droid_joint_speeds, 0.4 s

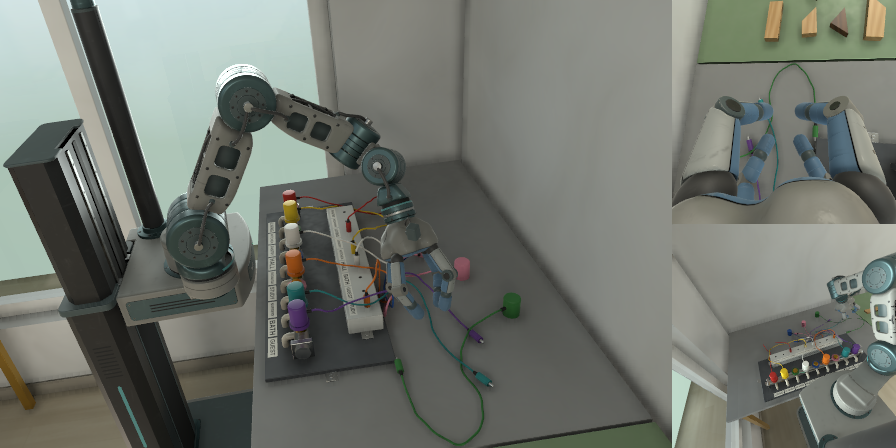R joints 73 -79 22 110 42 33 -157, 501 -318 144, 14 -55 -82, -66 57 -49, 46, tips 0 -33 157, 33 0 157, 0 33 157, -32 0 157. Torso joints 582. Base. Camera 291 -1046 782, 7 85 -52, 98 -14 -10

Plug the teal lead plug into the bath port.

[-0.28, 0.38, 0.70, -0.35, 0.03, -0.46, -0.44, 0.71, 0.000, 0.000, 0.000, 0.000, 0.000, 0.000, 0.000, 0.000, 0.000, 0.000, 0.000, 0.000, 0.000, 0.000, 0.000, 0.000]
